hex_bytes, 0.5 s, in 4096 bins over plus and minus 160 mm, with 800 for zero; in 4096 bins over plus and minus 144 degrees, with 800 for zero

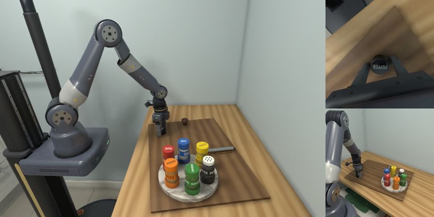R -37 529 842, 1 100 0, 35 0 94, 61. Base. Camera 556, -3 43 90, 100 6 0

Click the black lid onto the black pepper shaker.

8017FC7FE800800800B6F800800800
